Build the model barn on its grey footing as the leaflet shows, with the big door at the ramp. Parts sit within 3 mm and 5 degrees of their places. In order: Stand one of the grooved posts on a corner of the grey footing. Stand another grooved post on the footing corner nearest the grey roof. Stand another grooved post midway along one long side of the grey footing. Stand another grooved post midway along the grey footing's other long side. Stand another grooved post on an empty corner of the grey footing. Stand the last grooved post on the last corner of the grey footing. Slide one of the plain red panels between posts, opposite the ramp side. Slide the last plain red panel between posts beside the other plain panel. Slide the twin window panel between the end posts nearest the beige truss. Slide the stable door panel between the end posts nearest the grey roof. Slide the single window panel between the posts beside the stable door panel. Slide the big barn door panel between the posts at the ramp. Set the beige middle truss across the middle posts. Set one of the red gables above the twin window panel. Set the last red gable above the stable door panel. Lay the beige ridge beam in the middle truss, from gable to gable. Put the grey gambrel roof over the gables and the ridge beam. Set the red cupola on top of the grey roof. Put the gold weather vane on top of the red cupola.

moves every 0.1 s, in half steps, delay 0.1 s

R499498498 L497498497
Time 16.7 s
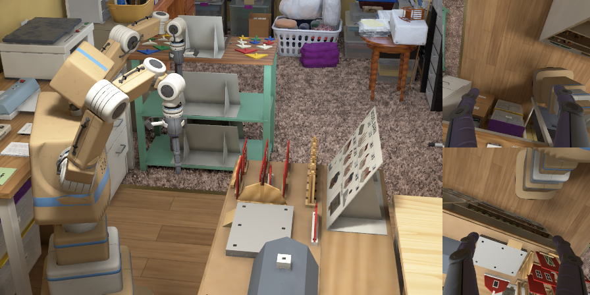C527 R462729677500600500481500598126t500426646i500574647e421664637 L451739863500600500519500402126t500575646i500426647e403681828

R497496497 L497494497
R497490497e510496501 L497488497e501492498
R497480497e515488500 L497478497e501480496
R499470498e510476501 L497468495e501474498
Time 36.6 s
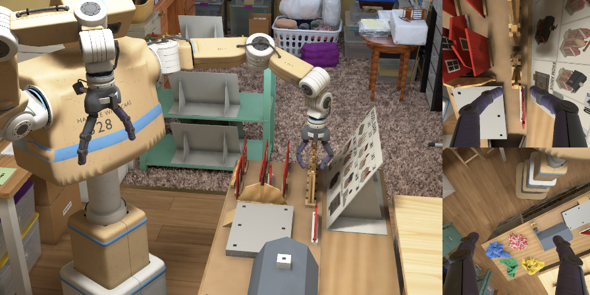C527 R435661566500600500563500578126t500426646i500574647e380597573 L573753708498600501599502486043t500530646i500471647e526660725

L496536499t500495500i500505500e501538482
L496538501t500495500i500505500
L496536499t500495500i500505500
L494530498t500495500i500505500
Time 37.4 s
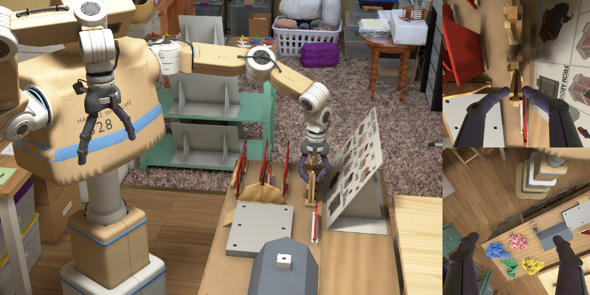C527 R435661566500600500563500578126t500426646i500574647e380597573 L573765708498600501599502486019t500518646i500482647e526669721

Lt500499500i500502500
Lt500493497i500512495
Lt500486493i500523489
Lt500480490i500531484
Li500530484
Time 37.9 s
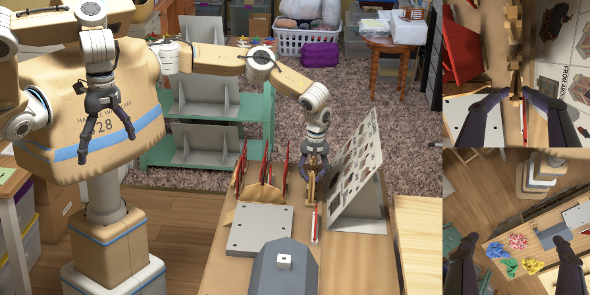C527 R435661566500600500563500578126t500426646i500574647e380597573 L573765708498600501599502486014t500515646i500485646e526669721

Lt500480491
Lt500486494i500522490
L496492499t500491496i500515494
L496476499
L494456498
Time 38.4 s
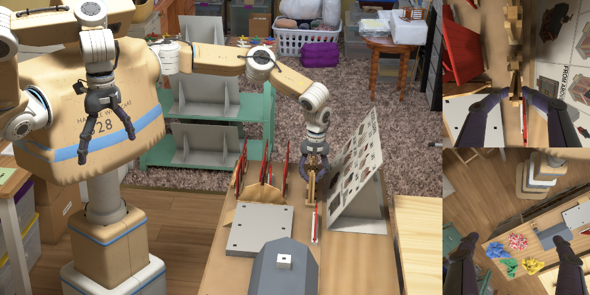C527 R435661566500600500563500578126t500426646i500574647e380597573 L573765708498600501599502486013t500515645i500485646e526669721

L492444498
L487440494
L469454476499500502500t500489496i500517493
L451474454
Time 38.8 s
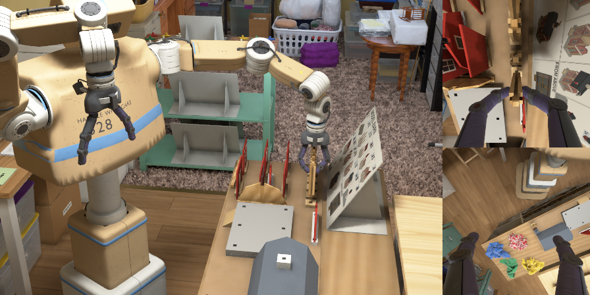C527 R435661566500600500563500578126t500426646i500574647e380597573 L571753706499600500599501486014t500515645i500485646e526661727

L438500442t500486494i500520491
L428516433t500488495i500518492e502500494
L425514430i500516493
L423502429t500486494i500520491
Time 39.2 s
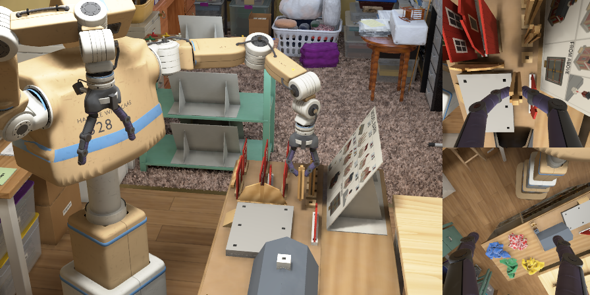C527 R435661566500600500563500578126t500426646i500574647e380597573 L560754695498600501599502486013t500515645i500485646e526660728

L423496427t500488495i500518492
L425496428t500489496i500516494
L423498427t500490496i500515494
L423498427
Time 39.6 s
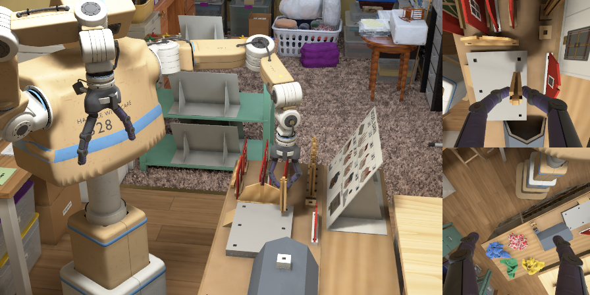C527 R435661566500600500563500578126t500426646i500574647e380597574 L544755679499600501599502486013t500515645i500485646e527661723

L423496427e504502437
L425496430e499500433
L423496429
L423498429
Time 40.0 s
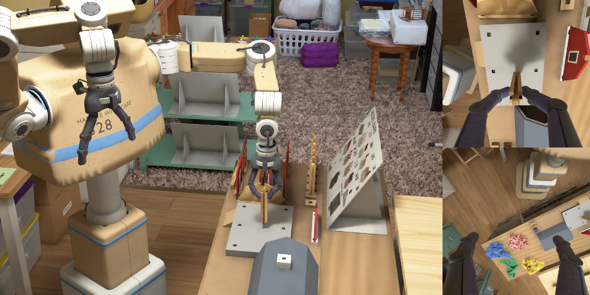C527 R435661566500600500563500578126t500426646i500574647e380597574 L528755663498600501599502486014t500515645i500485646e527661710

L425498428
L429496431
L443496448500502500500e480494434
L459498463
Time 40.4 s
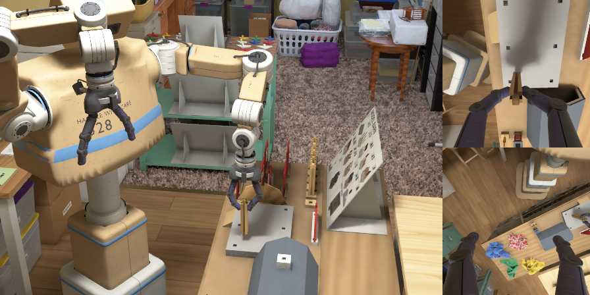C527 R435661566500600500563500578126t500426646i500574647e380597574 L513755648498600501599502486014t500515645i500485646e524663694

L478502481
L493506496
L499506502
L499504502
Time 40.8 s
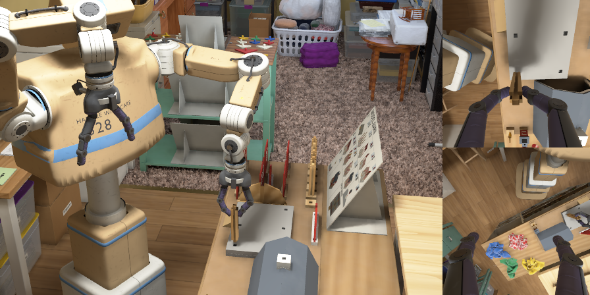C527 R435661566500600500563500578126t500426646i500574647e380597573 L507756642498600501599502485014t500515645i500485646e521663688

hold
hold
hold
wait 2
L501496504
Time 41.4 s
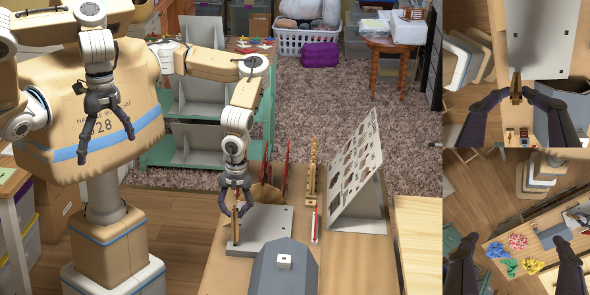C527 R435661566500600500563500578126t500426646i500574647e380597573 L507756642498600501599502485014t500515645i500485646e521663688

hold
hold
L499498502
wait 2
L497500503498500501500
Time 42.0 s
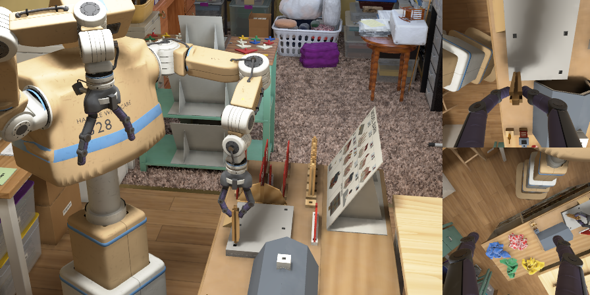C527 R435661566500600500563500578126t500426646i500574647e380597573 L508756643498600501599502485014t500515645i500485646e522663688

L495504503496500501500
L495504503
L498502501
L499506502
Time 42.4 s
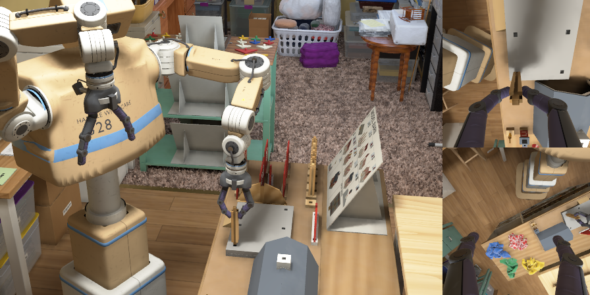C527 R435661566500600500563500578126t500426646i500574647e380597573 L507758643498600499599502485014t500515645i500485646e522664689

L499514502
L498518501
L498516501
L498510501
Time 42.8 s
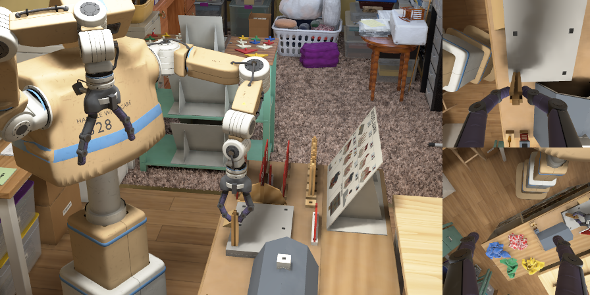C527 R435661566500600500563500578126t500426646i500574647e380597573 L508761643498600499599502485014t500515645i500485646e522666689

hold
Lt500488495i500518493
Lt500485494i500521491
Lt500486494i500520491
Lt500494498i500508497
Lt500501500i500499500
Lt500503500i500497500
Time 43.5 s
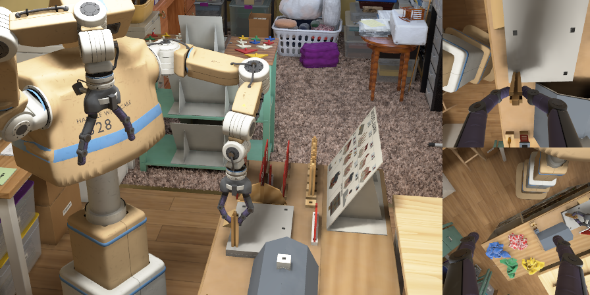C527 R435661566500600500563500578126t500426646i500574647e380597573 L508762643498600499599502485013t500515645i500485646e522667689

Lt500505500i500496500
Lt500515500i500486500
Lt500515500i500485500
Lt500510500i500489500
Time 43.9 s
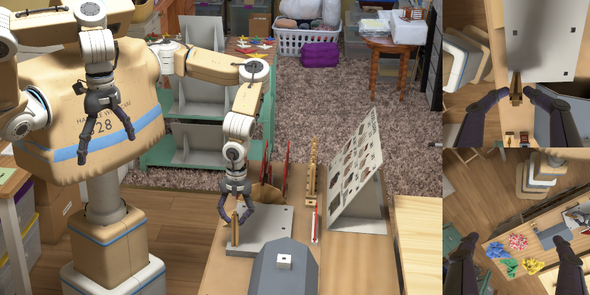C527 R435661566500600500563500578126t500426646i500574647e380597573 L508762643498600499599502485027t500523646i500479646e522667689

hold
hold
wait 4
L499496502
L499480502
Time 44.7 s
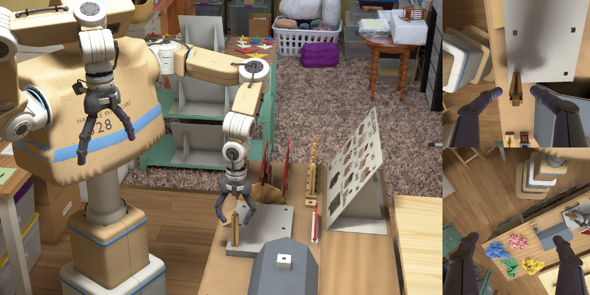C527 R435661566500600500563500578126t500426646i500574647e380597573 L508762643498600499599502485048t500532646i500468646e522667689

L499460502
L499448504499500502500
L502442509e505456512
L516444524e504444520
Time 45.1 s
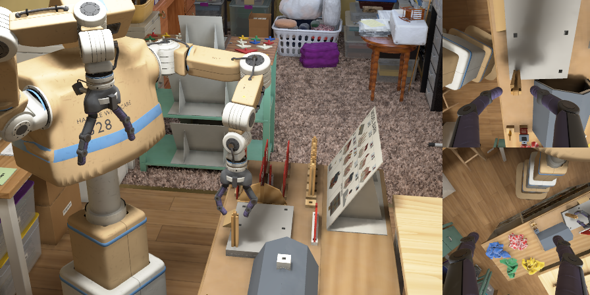C527 R435661566500600500563500578126t500426646i500574647e380597573 L508754643497600498599502485048t500532646i500468646e522663690

L534452541
L549470558
L560490572
L562502579502500499500
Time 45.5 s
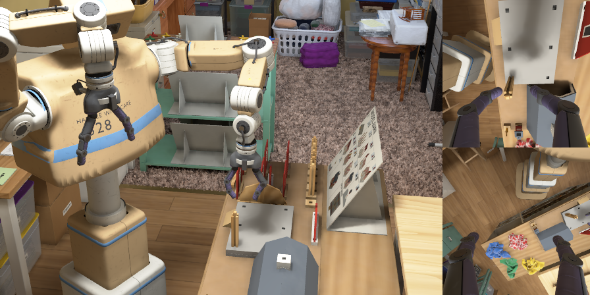C527 R435661566500600500563500578126t500426646i500574647e380597573 L516746653497600498599503485048t500532646i500468646e525654700

L566506580
L567506578
L566506580e500500565
L562504579e496496557
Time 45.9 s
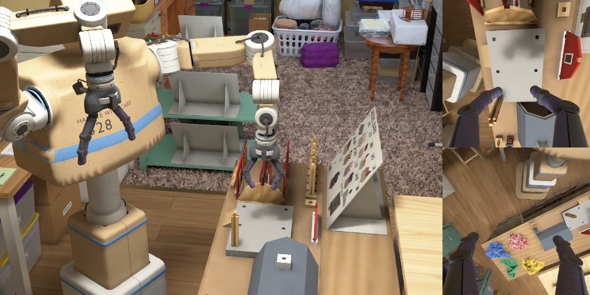C527 R435661566500600500563500578126t500426646i500574647e380597573 L533748672497600499599503485048t500532646i500468646e527655721

L563504577
L565506578
L565504578
L563504577
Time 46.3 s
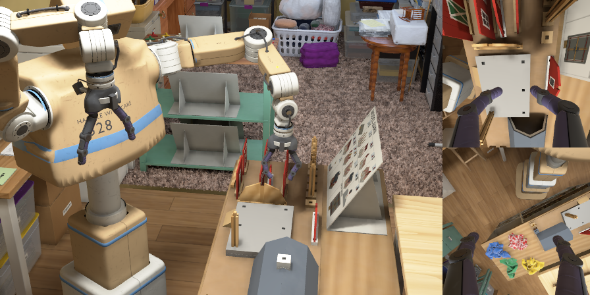C527 R435661566500600500563500578126t500426646i500574647e380597574 L546749687497600499599503485048t500532646i500468646e525655730

L565504578
L564506579
L563506577503500497500
L561504574
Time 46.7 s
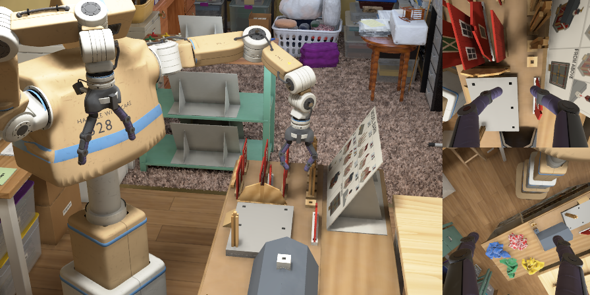C527 R435661566500600500563500578126t500426646i500574647e380597574 L560751705497600499599503485048t500532646i500468646e524657735

L559502574
L551502561
L536502542
L518500524e507522475
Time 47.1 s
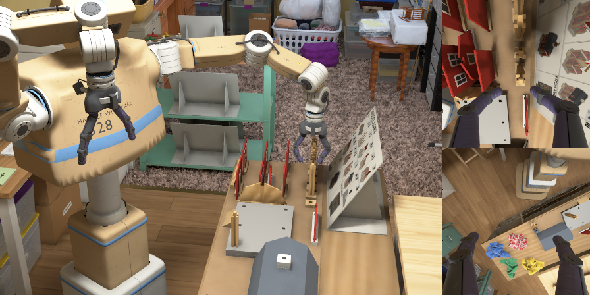C527 R435661566500600500563500578126t500426646i500574647e380597574 L574753720497600499599503485048t500532646i500468646e525660731

L503496509
hold
hold
L496496499
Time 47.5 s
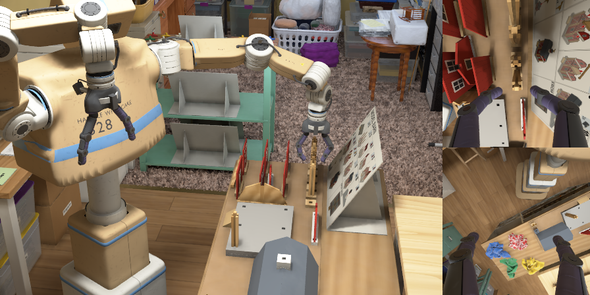C527 R435661566500600500563500578126t500426646i500574647e380597573 L575753721498600500599502485048t500532646i500468646e526662730

hold
L496502499t500496500i500505500
L496518499
L494530498500498500500t500496500
L495536496t500496500i500505500
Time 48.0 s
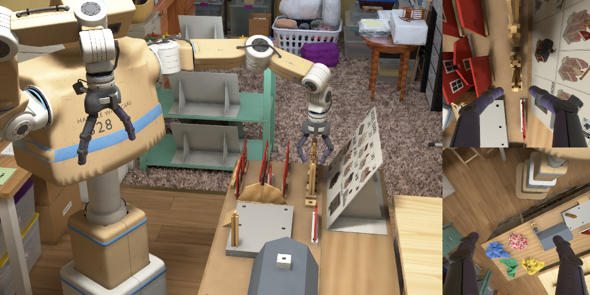C527 R435661566500600500563500578126t500426646i500574647e380597573 L575755721498600500599502485042t500530646i500471646e526663729

L497536497t500496500
L496532499t500496500i500504500
L496524499t500496500i500504500
L496510499t500496500i500504500
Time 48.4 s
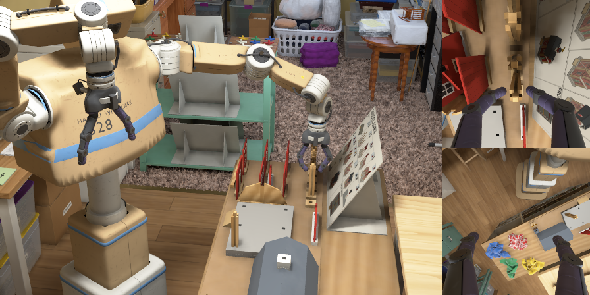C527 R435661566500600500563500578126t500426646i500574647e380597573 L575763721497600500599503486032t500525646i500476646e526669725

Lt500496500i500504500
Lt500496500i500504500
Lt500496500i500504500
Lt500496500i500504500
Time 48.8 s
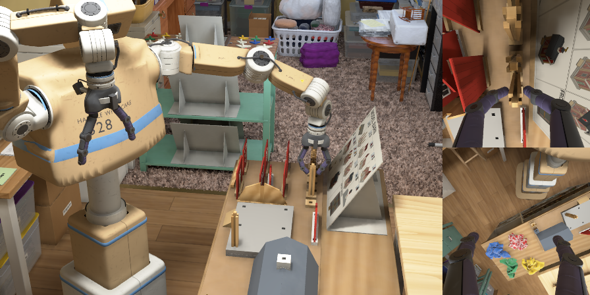C527 R435661566500600500563500578126t500426646i500574647e380597573 L575765721498600500599502486023t500520646i500480646e526671725

Lt500496500i500504500
Lt500501500i500501500
Lt500494498i500511496
Lt500485493i500523489
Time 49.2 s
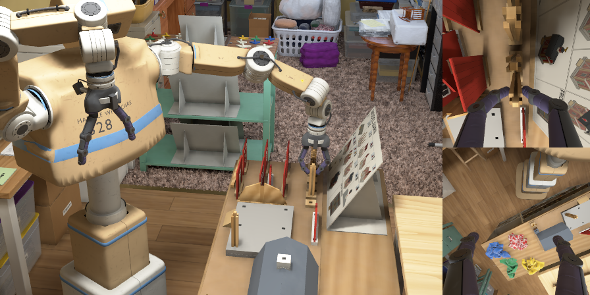C527 R435661566500600500563500578126t500426646i500574647e380597573 L575765721498600500599502486018t500517646i500483647e526671725

Lt500477489i500532483
hold
L494488500
L494468500
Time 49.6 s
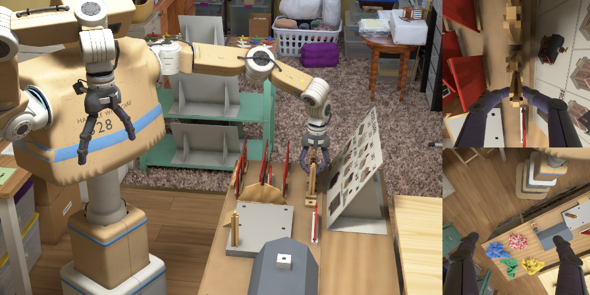C527 R435661566500600500563500578126t500426646i500574647e380597573 L575765721498600500599502486013t500515645i500486645e526670725

L494448498
L493436494
L487438480
L476450453
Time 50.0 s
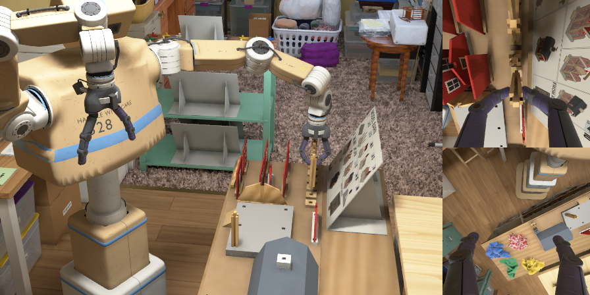C527 R435661566500600500563500578126t500426646i500574647e380597573 L575754720498600500599502486013t500515645i500486645e526664729

L465470427
L460494411
L457510400
L455518397
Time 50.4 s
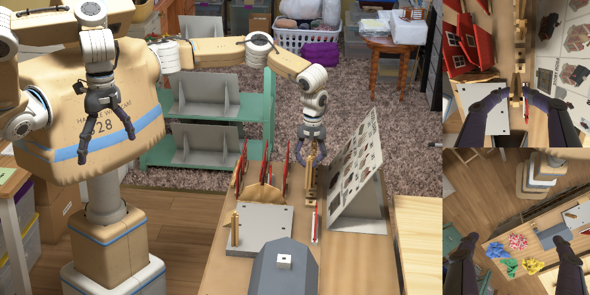C527 R435661566500600500563500578126t500426646i500574647e380597573 L568751703498600500599502486013t500515645i500486645e526659729

L455516399
L455514399
L455510397
L456504395
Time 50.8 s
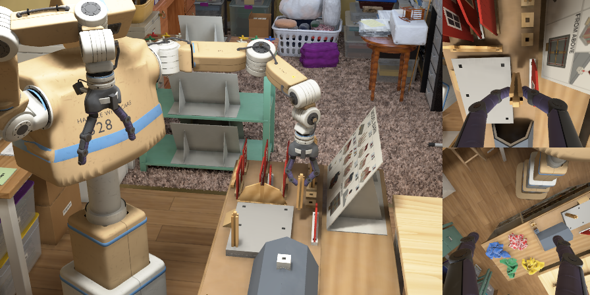C527 R435661566500600500563500578126t500426646i500574647e380597573 L558755678498600500599502486013t500515645i500486645e527663715

L454500395
L454498395e486504413
L457496398e479500408
L457494400
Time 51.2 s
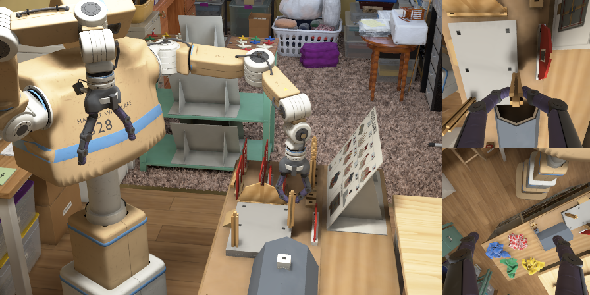C527 R435661566500600500563500578126t500426646i500574647e380597573 L550756657498600500599502486013t500515645i500486645e526664701

L460496409
L467496428
L477498451
L489504480
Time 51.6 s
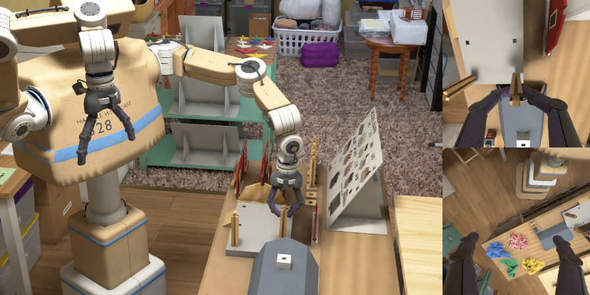C527 R435661566500600500563500578126t500426646i500574647e380597574 L543755639498600500599502486013t500515645i500486645e519665683

L496506499
L497504503
L497502503
hold
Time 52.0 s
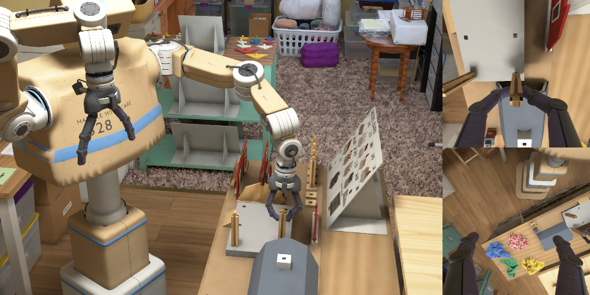C527 R435661566500600500563500578126t500426646i500574647e380597574 L542757637498600500599502486013t500515645i500486645e517666680

hold
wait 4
L494496505
hold
hold
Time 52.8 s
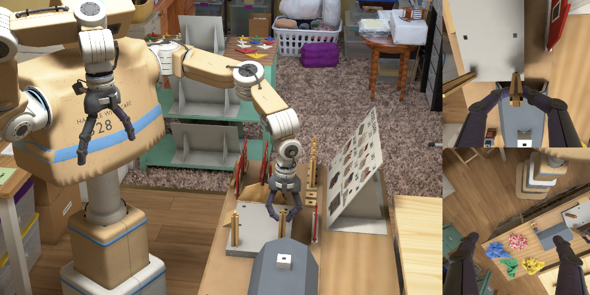C527 R435661566500600500563500578126t500426646i500574647e380597574 L542757638498600500599502486013t500515645i500486645e518666680

L495502503501500498500
L496506501499502496500
L496508501
L497510503
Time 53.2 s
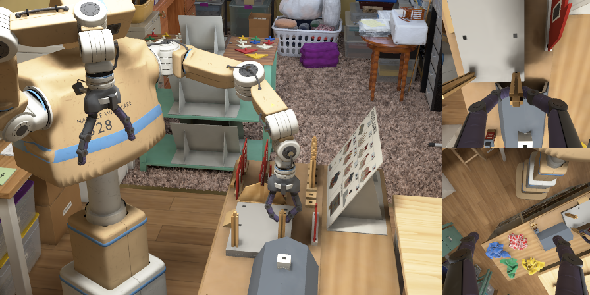C527 R435661566500600500563500578126t500426646i500574647e380597574 L542758637499600500599501486013t500515645i500486645e518667681

L497514503
L497514503
L495512503
L495510503
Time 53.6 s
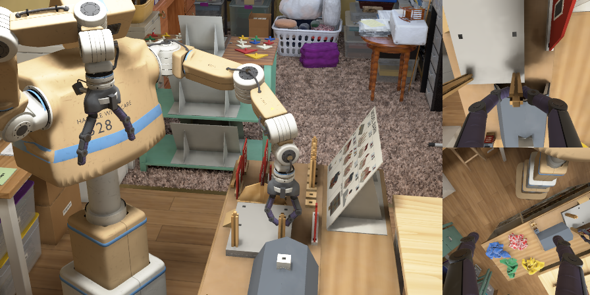C527 R435661566500600500563500578126t500426646i500574647e380597574 L542762638500600500599500485013t500515645i500486645e517669680

L497506503
hold
hold
hold
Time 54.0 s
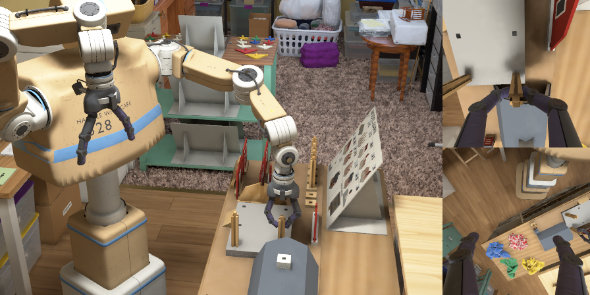C527 R435661566500600500563500578126t500426646i500574647e380597574 L542763638500600500599500485012t500515645i500486645e517670680

Lt500489496i500516494
Lt500501500i500501500
Lt500502500i500498500
Lt500504500i500496500
Lt500510500i500490500
Lt500516500i500484500
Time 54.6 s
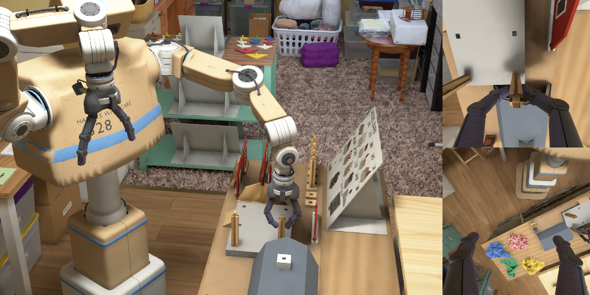C527 R435661566500600500563500578126t500426646i500574647e380597574 L542763638500600500599500485018t500518645i500483646e517670680

Lt500512501i500487501
Li500493501
hold
hold
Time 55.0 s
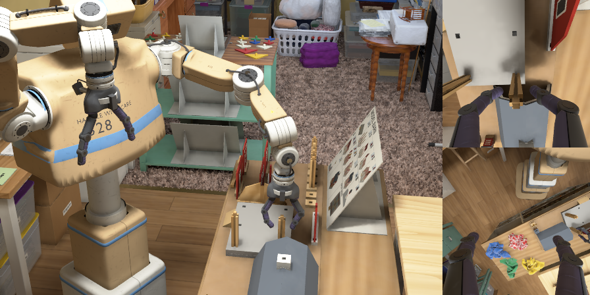C527 R435661566500600500563500578126t500426646i500574647e380597574 L542763638500600500599500485048t500533646i500468647e517670680

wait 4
L498488501
L498470501
L497452503
L496436505
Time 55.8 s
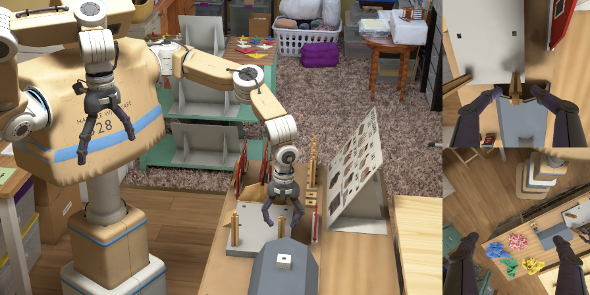C527 R435661566500600500563500578126t500426646i500574647e380597574 L542761637500600500599500485048t500533646i500468647e518668681

L495438503e504458501
L495452503e499464498
L497470503
L497486503
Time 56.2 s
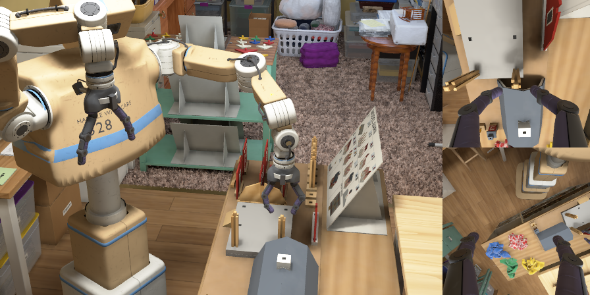C527 R435661566500600500563500578126t500426646i500574647e380597574 L542749637500600499599500485048t500533646i500468647e519660683

hold
hold
hold
B499503500
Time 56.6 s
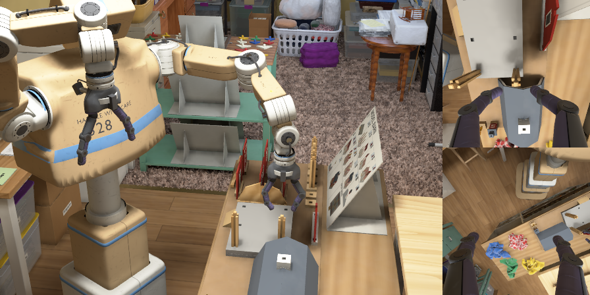C527 R435661566500600500563500578126t500426646i500574647e380597574 L542747638500600500599500485048t500533646i500468647e519659683

B494511500
B488522501
B483532502
L500498513 B480539502
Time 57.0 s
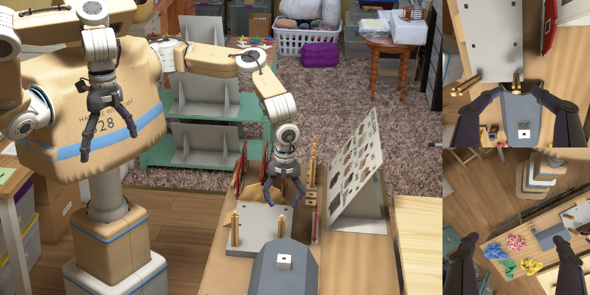C527 R436661572500600501563499578126t500426646i500574647e381597579 L543747644500600500599500486048t500533646i500468647e521659689

B478544502
B478543503
B479539503
B483532502
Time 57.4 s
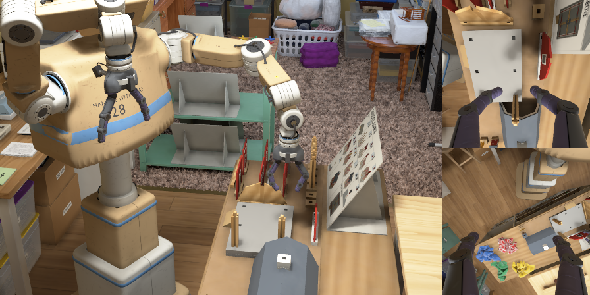C527 R442661595500600500562500579126t500426646i500574647e385597599 L548748667500600499599500486048t500533646i500468647e524659709

B488523501
B494512500
hold
hold
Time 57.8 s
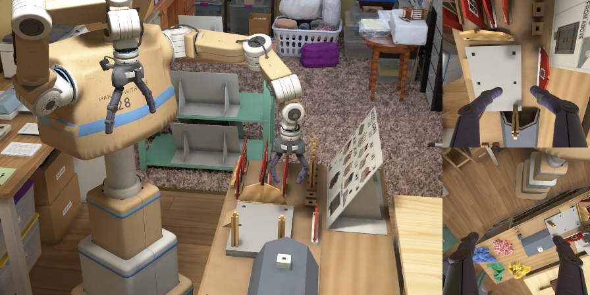C527 R443661604500600500562500579126t500426646i500574647e388597610 L550747676500600499599500487048t500533646i500468647e526659720

hold
hold
hold
hold
